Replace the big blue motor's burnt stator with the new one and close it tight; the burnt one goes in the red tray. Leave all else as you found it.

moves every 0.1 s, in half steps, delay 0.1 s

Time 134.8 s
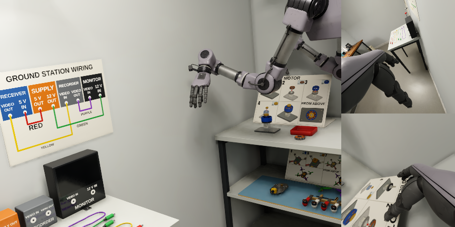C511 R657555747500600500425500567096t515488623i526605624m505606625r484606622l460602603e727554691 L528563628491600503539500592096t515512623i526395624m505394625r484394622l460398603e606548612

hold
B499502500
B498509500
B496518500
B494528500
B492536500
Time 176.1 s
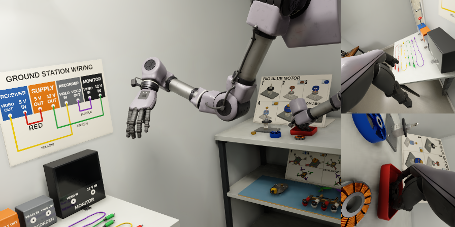C511 R664622666560578520478491597028t514516624i523573626m505545563r488543556l472540550e687552574 L470563527491600503538500592096t515512623i526395624m505394625r484394622l460398603e548548510

R501504499500496500500t500499500i500501500
hold
R501504499497498500500i500502500
R500502500497498500500t500501500i500502500
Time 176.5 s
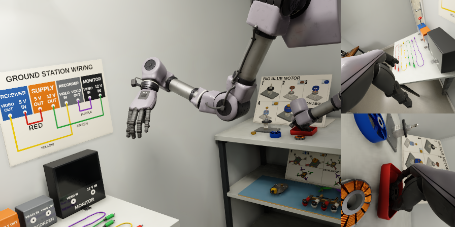C511 R664622666559578522476491597031t514513624i523573625m505545563r488543556l472540550e688552574 L470563527491600503538500592096t515512623i526395624m505394625r484394622l460398603e548548510

R501486499t500498500i500505500
R500466497500498500500t500494500i501511500m500499504r500499503l500499503
R496438493500488500500t501492500i501512500m500498507r500498506l500499504
R487418482500478500500t501492500i501510500m500498508r500497507l500499505
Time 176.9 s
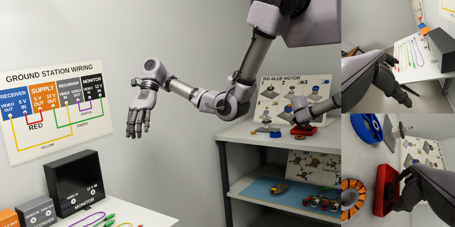C511 R664617666559578522475491596038t514509624i524581626m505544565r488542558l472540552e690551574 L470563527491600503538500592096t515512623i526395624m505394625r484394622l460398603e548548510

R474420458500470500500t501496500m500500506r500499505l500499505
R459438439500466500500m500501504r500500504l500499504
R448468422499464499500m500501503l500499503
R445496419500464500500m500500502r500500502
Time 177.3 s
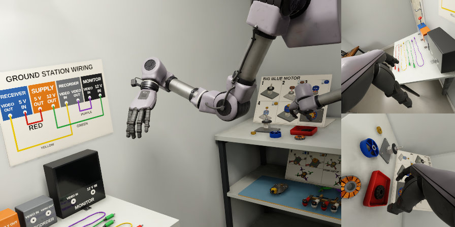C511 R656602655552578536451492587047t515504624i524589626m505544573r489540565l473538558e701545563 L470563527491600503538500592096t515512623i526395624m505394625r484394622l460398603e548548510

R455532432500466500500
R468554450500470500500
R481556471500476500500
R491542486499484501500
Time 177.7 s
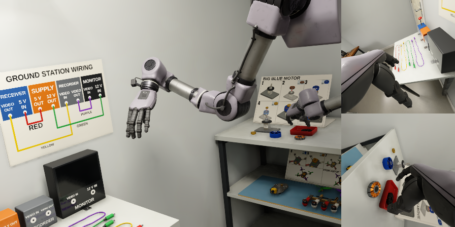C511 R648610644543577546434492575047t515504624i524589626m505543574r489540566l473538559e698545552 L470563527491600503538500592096t515512623i526395624m505394625r484394622l460398603e548548510

R499524496
R500510500499496501500
hold
R500502500500500500500
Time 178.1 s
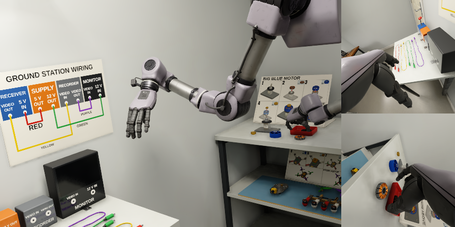C511 R648613644541578548431492572047t515504624i524589626m505543574r489540566l473538559e699545552 L470563527491600503538500592096t515512623i526395624m505394625r484394622l460398603e548548510

hold
hold
hold
R500520500t500501500i500498500
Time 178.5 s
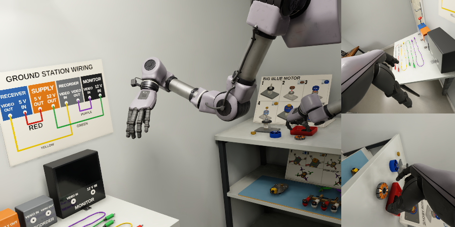C511 R648613644541578548432492572047t515504624i524589626m505543574r489540566l473538559e698545552 L470563527491600503538500592096t515512623i526395624m505394625r484394622l460398603e548548510

R499540499t500504500i499495500
R499546499i499495500
R499536501t500504500i499495500
R500524500t500503500i499495500
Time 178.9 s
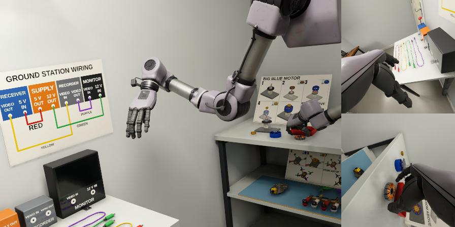C511 R648621644541578548432492573041t515507624i524583626m505543574r489540566l473538559e696547554 L470563527491600503538500592096t515512623i526395624m505394625r484394622l460398603e548548510

R500514500t500503500i500495500
R500506500t500503500i500495500
Ri499495500
R500502500t501503500i500495500
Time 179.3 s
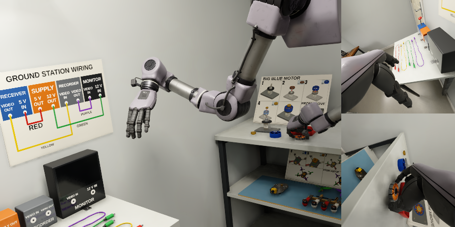C511 R648623644541578548432492573035t514510624i523577626m505543574r489540566l473538559e695548554 L470563527491600503538500592096t515512623i526395624m505394625r484394622l460398603e548548510

Rt501504500i500495500
Ri500495500
Rt500504500i499495500
Rt500505500i499494500
Rt501502500i500496499
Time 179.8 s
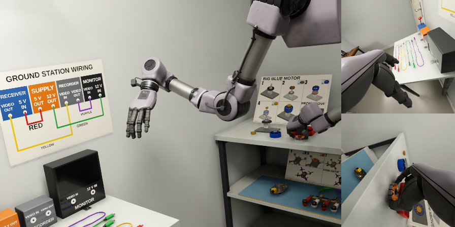C511 R647623644541578548432491572030t515514624i523574626m505543574r489540566l473538559e695548554 L470563527491600503538500592096t515512623i526395624m505394625r484394622l460398603e548548510

Rt501509499i499490498m500500498r500500498l500500499
Rt502515498i499484496m500500497r500500497l500500497
R503500500t502518497i499482495m500500497r500500497
R500484503500498500500t501518497i498481495m500500497r500500497l500500498
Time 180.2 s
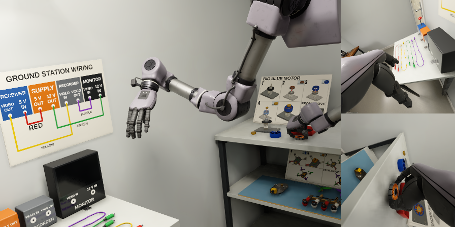C511 R648623644541578548432491573028t515515624i523572626m505543571r489540563l473538556e695548554 L470563527491600503538500592096t515512623i526395624m505394625r484394622l460398603e548548510

R496462513500496500500m500500497r500500497l500500498
R482442539500490500500t502518497m500500497r500500497l500500498
R469434564500486500500t503518497m500500497r500500497l500500498
R461434584500484500500
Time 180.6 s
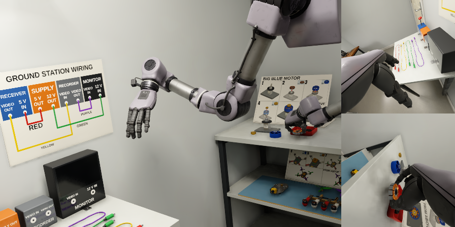C511 R645613651538578550427491568028t513515624i523572625m505544568r489540559l473538554e698547558 L470563527491600503538500592096t515512623i526395624m505394625r484394622l460398603e548548510

R456440591500484500500t504518497m500500497r500501497l500501498
R455446593501484499500
R454452594501484499500m500500497l500501498
R454456594500484500500m500501498r500501499
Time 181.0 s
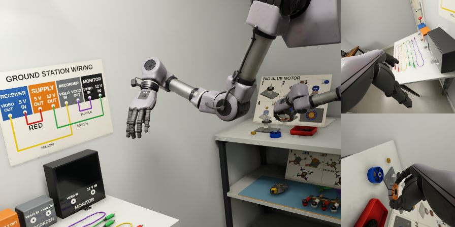C511 R635602670532578554420492559028t514515624i523572625m505544564r488541557l473539552e695549574 L470563527491600503538500592096t515512623i526395624m505394625r484394622l460398603e548548510

R454462597500484500500
R454468597500484500500m500501499r500501499l500501499
R458478590500484500500
R467492571500488500500
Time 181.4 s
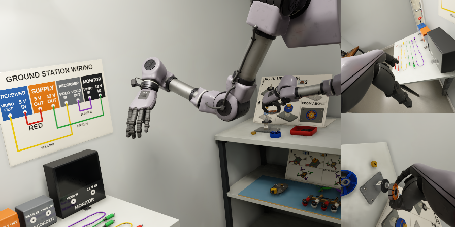C511 R626595690525578557414492550028t514515624i523572625m505545563r488543556l472540551e687549591 L470563527491600503538500592096t515512623i526395624m505394625r484394622l460398603e548548510

R478508546500492500500
R488518521
R495516509
R500510500
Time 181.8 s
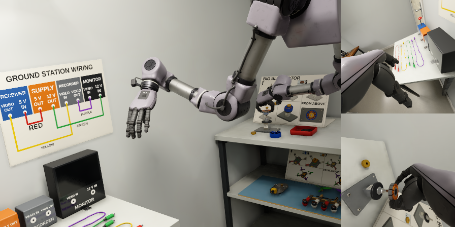C511 R622598697523578558412492546028t514515624i523572625m505545563r488543555l472540551e681550595 L470563527491600503538500592096t515512623i526395624m505394625r484394622l460398603e548548510

R501504499
hold
R500498500500498500500
hold
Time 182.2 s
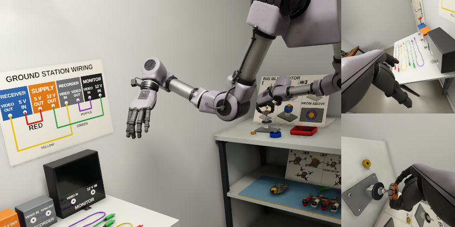C511 R622598696523578558412492546028t514515624i523572625m505545563r488543555l472540551e681550595 L470563527491600503538500592096t515512623i526395624m505394625r484394622l460398603e548548510

hold
hold
R499502499
R497504497
R496508499
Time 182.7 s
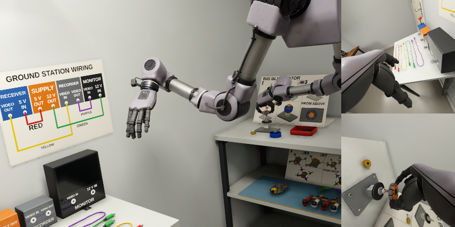C511 R622598696523578558411492546028t514515624i523572625m505545563r488543555l472540551e681550594 L470563527491600503538500592096t515512623i526395624m505394625r484394622l460398603e548548510

R499510501
R500510500
R500510500
R500510500
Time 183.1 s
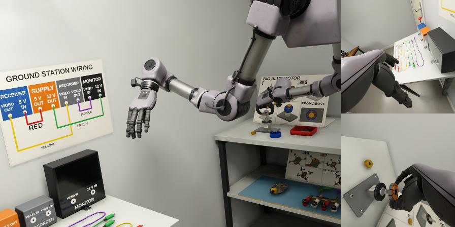C511 R622601696523578558411492546028t514515624i523572625m505545563r488543555l472540551e680551594 L470563527491600503538500592096t515512623i526395624m505394625r484394622l460398603e548548510

R500510500
R500510500
R500512500
R500512500
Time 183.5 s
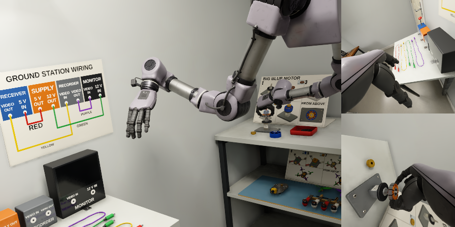C511 R622603696523578558411492546028t514515624i523572625m505545563r488543555l472540551e679551594 L470563527491600503538500592096t515512623i526395624m505394625r484394622l460398603e548548510

R500510500
R500510500
R500510500
R500510500
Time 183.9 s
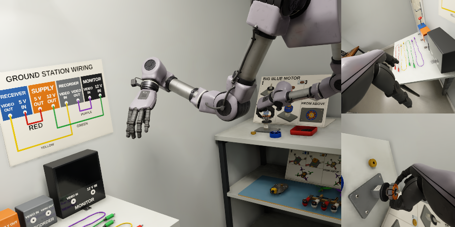C511 R622605696523578558411492546028t514515624i523572625m505545563r488543555l472540551e677551593 L470563527491600503538500592096t515512623i526395624m505394625r484394622l460398603e548548510

R500510500
R500512500
R500512500
R500510500
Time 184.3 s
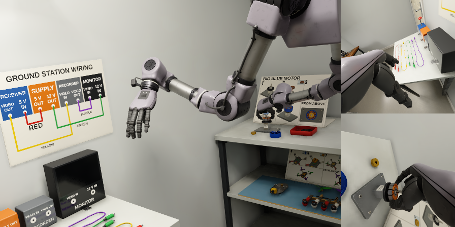C511 R622608696523578558411492546028t514515624i523572625m505545563r488543555l472540551e676552593 L470563527491600503538500592096t515512623i526395624m505394625r484394622l460398603e548548510

R500510500
hold
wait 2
Rt504518498i499485497m500500501
Rt503509501i500497501m500496511r500500501
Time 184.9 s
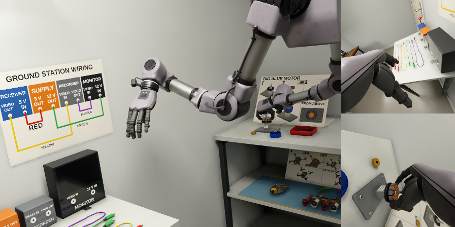C511 R622608696523578559411492546029t514514624i523571625m505545563r488543555l472540551e676552593 L470563527491600503538500592096t515512623i526395624m505394625r484394622l460398603e548548510

Rt502495502i501513503m500506540r500499503l500500502
Rt502481500i503527500m500540557r500499505l500499504
Rt501478499i503530497m500557547r500500507l500499505
Rt500483498m500558529r500499506l500499505
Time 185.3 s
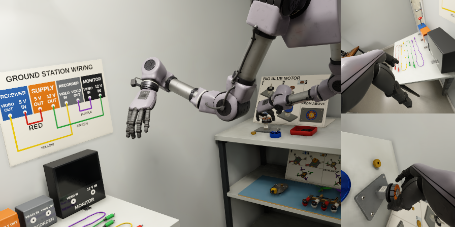C511 R621609694523578558411492546069t516498625i525597627m505567618r488542561l473539554e676552592 L470563526491600503538501592096t515512623i526395624m505394625r484394622l460398603e548548510

Rt499489498m500539508r500499505l500499504
Rm500516499l500499504
Rt500497499m500505499r500499502
R500488500t500507501i500497501m500496499
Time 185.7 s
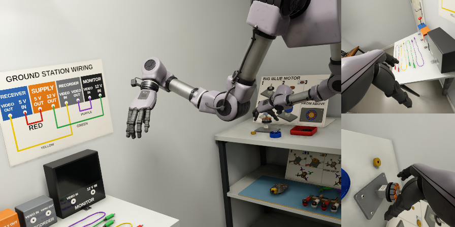C511 R622609696523578558411492546096t515488623i526605625m505606625r489540566l473538560e676552593 L470563527491600503538500592096t515512623i526395624m505394625r484394622l460398603e548548510

R500470497t500509501i499493501m500491500
R500458477499502499500t500508501i499491501m500489500
R505462443496504496500t500505500i499494500m500494500
R505482411493506496500t500504500i500497499m500495500
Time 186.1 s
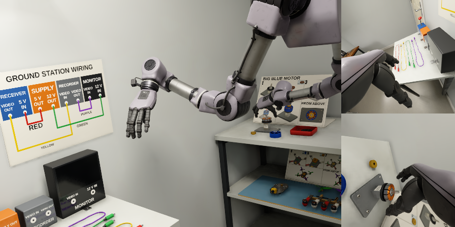C511 R622602691525578557412493547082t515498624i525596626m505595625r489540566l473538560e681551590 L470563527491600504538500592096t515512623i526395624m505394625r484394622l460398603e548548510

R508506394493506496500t500503500i500497500
R505528394493506496500t500505500m500497500r500500499l500500499
R505544408493506496500t500501500i500498500m500499500
R503546436494504497500
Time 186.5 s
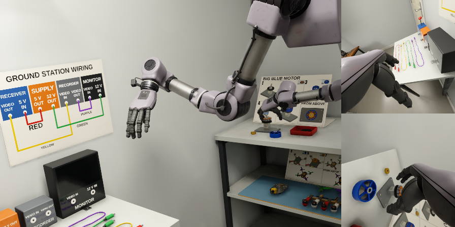C511 R624606670529580552414498551075t515503624i525593626m505592625r489540566l473538559e683554574 L470563527491600503538500592096t515512623i526395624m505394625r484394622l460398603e548548510

R504542462496504499500
R503528486499502499500r500500501l500500501
R500514497
hold
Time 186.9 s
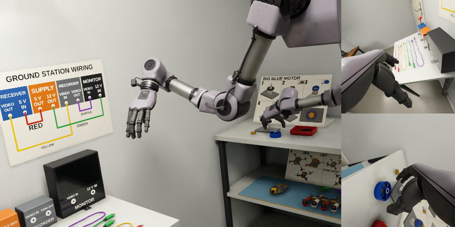C511 R624612665531581550415500552075t515502624i525592625m505592625r489540566l473538560e681555570 L470563527491600503538500592096t515512623i526395624m505394625r484394622l460398603e548548510

hold
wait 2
R500520500t500504500i500496500m500496500
R500542500t500505500i500495500m500495500
R499546499t500505500i499495500m500495500
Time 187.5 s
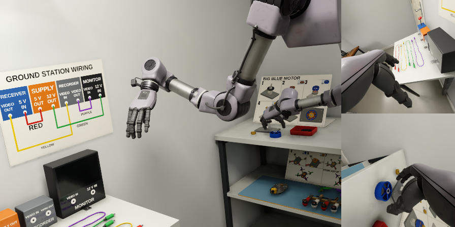C511 R624615665531581550415500552071t515504624i524590625m505590625r489540566l473538560e680555570 L470563527491600503538500592096t515512623i526395624m505394625r484394622l460398603e548548510

R500536500t500505500i499495500m500495500
R500524500t500505500i500495500m500495500
R500516500t500504500i500495500m500495500
R500506500t500504500i500495500m500495500
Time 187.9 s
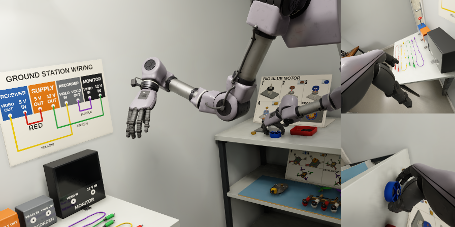C511 R624622665531581550415500552059t515510624i524583625m505584625r489540566l473538560e678556570 L470563527491600503538500592096t515512623i526395624m505394625r484394622l460398603e548548510

R500502500t500504500i500495500m500495500
Rt500504500i500495500m500495500
Rt500502500i500499500m500499500
Rt500509499i500497500m500497499r500500498l500500498
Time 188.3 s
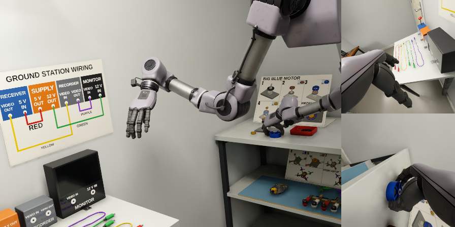C511 R624622665531581550415500552054t515511624i523580625m505579625r489540566l473538560e678556570 L470563527491600503538500592096t515512623i526395624m505394625r484394622l460398603e548548510

Rt501516498i500494499m500494498r500500497
Rt501518498i499492499m500492498r500500497l500500497
Rt501518498i499490499m500490498r500500497
R500498500r500500497l500500498
R500480500r500500497l500500498
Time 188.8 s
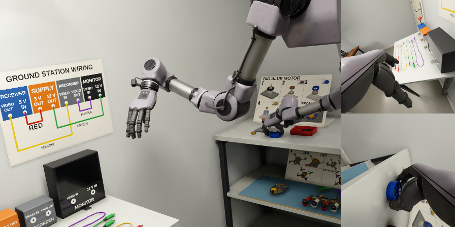C511 R624622665531581550415500552051t515513624i523580625m505579625r489540562l473538557e678556570 L470563527491600503538500592096t515512623i526395624m505394625r484394622l460398603e548548510

R500456503500496500500r500500497l500500498
R502426516500492500500
R501406528500490500500r500501497l500501498
R497400550500490500500
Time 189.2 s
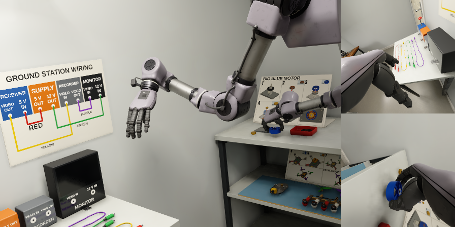C511 R624612667529581551413500549051t515513624i523579625m505579625r489540559l473538554e684554573 L470563527491600503538500592096t515512623i526395624m505394625r484394622l460398603e548548510

R494408567500488500500
R495424589500488500500r500501499l500501498
R495446601500488500500
R495482598500490500500
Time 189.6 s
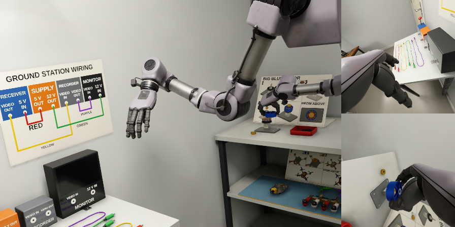C511 R623595682524581553409500542051t515513624i523579625m505579625r488541557l472539552e688548591 L470563527491600504538500592096t515512623i526395624m505394625r484394622l460398603e548548510

R494512581500492500500r500501499l500501499
R498534548500494500500
R499540518
R500536500
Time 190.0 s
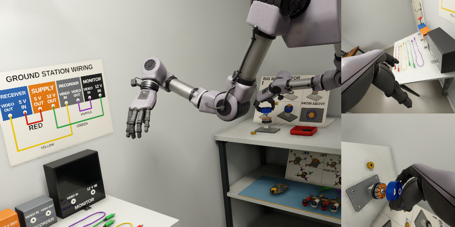C511 R622597696521581554407500537051t515513624i523579625m505579625r488543556l472540551e683548598 L470563527491600504538500592096t515512623i526395624m505394625r484394622l460398603e548548510

R499522499
R500510500
hold
hold
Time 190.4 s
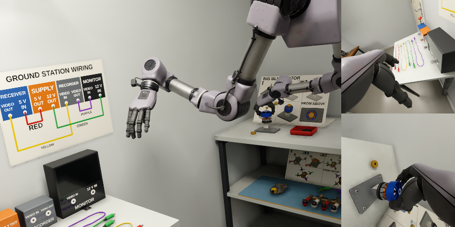C511 R622601696521581554407500537051t515513624i523579625m505579625r488543556l472541551e681549597 L470563527491600503538500592096t515512623i526395624m505394625r484394622l460398603e548548510

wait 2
R501502499
R501506499
R500510500
R500510500
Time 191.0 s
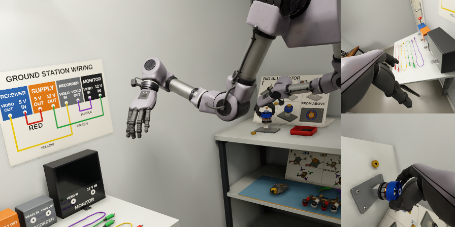C511 R622603696521581554407500537051t515513624i523579625m505579625r488543556l472541551e681549597 L470563527491600503538500592096t515512623i526395624m505394625r484394622l460398603e548548510

R500510500
R500510500
R500510500t502518497
R500510500
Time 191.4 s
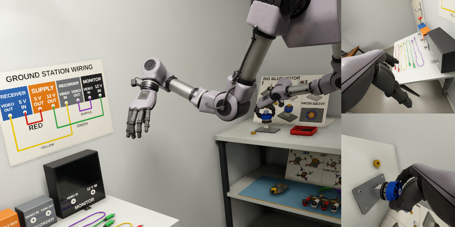C511 R622605696521581555407500537051t515513624i523579625m505579625r488543556l472541551e680549597 L470563527491600503538500592096t515512623i526395624m505394625r484394622l460398603e548548510

R500512500
R500510500
R500510500
R500510500
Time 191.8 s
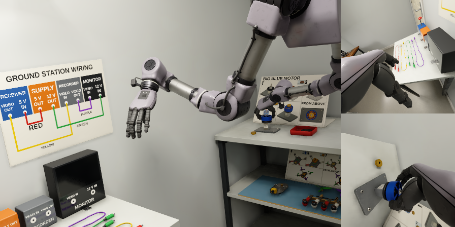C511 R623607696521581555407500537051t515513624i523580625m505579625r488543556l472541551e679550596 L470563527491600503538500592096t515512623i526395624m505394625r484394622l460398603e548548510

R500512500
R500508500
hold
hold
R500500500500500500500
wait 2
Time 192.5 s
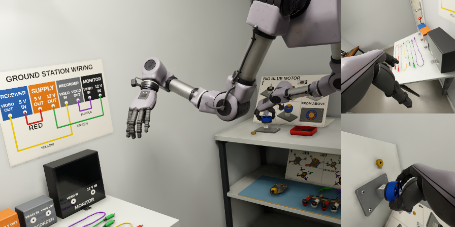C511 R622608696521581555407500537051t515513624i523579625m505578625r488543556l472541551e678550596 L470563527491600503538500592096t515512623i526395624m505394625r484394622l460398603e548548510

hold
R500500500
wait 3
R500504500500498500500t502513499i500494499m500494499
R501506499t501504500i500498500m500498500
R501506499499498499500t500499500i500501500m500501500
R501506499499498499500
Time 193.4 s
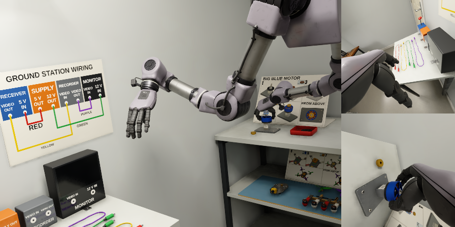C511 R622608696521581555407499536053t515512624i523580625m505579625r488543556l472541551e678550596 L470563527491600504538500592096t515512623i526395624m505394625r484394622l460398603e548548510

R501504499500498500500i500501500m500501500
R501498499500498500500t500499500i500501500m500501500
R500478500t500497500i500503500m500503500
R497454500496498501500t500494500i501507500m500508500r500499503l500499503
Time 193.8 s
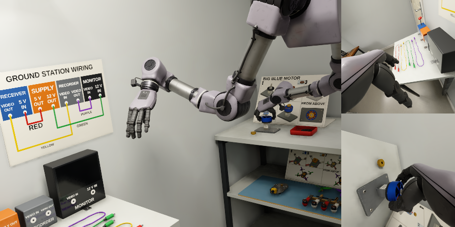C511 R622608695520581555406500534056t515510624i524582625m505581625r488543556l472541551e679550597 L470563527491600503538500592096t515512623i526395624m505394625r484394622l460398603e548548510

R482428496485500507500m500508500r500499505l500499504
R462416488470502510500m500505500r500499505l500499504
R436426477462502513500r500499506l500499504
R422458469461502515500r500499505l500499504
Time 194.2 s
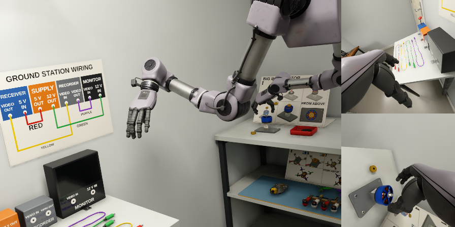C511 R617594694516589543406500535068t515505624i524588625m505589625r488541561l473539555e682546604 L470563527491600504538500592096t515512623i526395624m505394625r484394622l460398603e548548510

R426512470461502515500r500499504l500499503
R439558477461502515500l500499502
R463588487462500513500
R480594495465500513500
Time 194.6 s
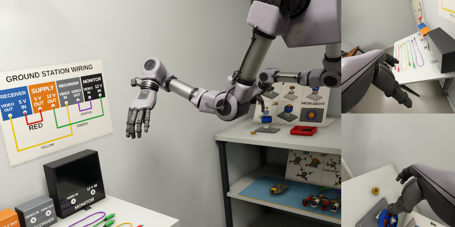C511 R603599687507598517407500536069t514505624i524588625m505589625r489540566l473538559e669548607 L470563527491600503538500592096t515512623i526395624m505394625r484394622l460398603e548548510

R493574502475502512500
R499550501483502509500
R500524500
R501508501497500500500
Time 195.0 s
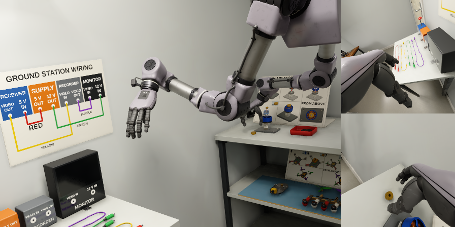C511 R601613686500600500407500537069t514505624i524588625m505589625r489540566l473538559e663547611 L470563527491600503538500592096t515512623i526395624m505394625r484394622l460398603e548548510

hold
hold
R500500500
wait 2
R501522501t501505500i500496500m500496500
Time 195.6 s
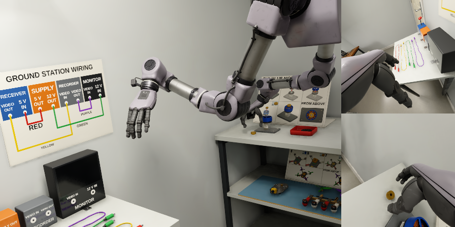C511 R601613686500600500407500537069t514505624i524588625m505589625r489540566l473538559e663547611 L470563527491600503538500592096t515512623i526395624m505394625r484394622l460398603e548548510

R500542503t501508500i499493500m500493500
R499546501t500511500i499490500m500490500
R499534504t500511500i499489500m500490500
R500524503t500511500i499489500m500489500
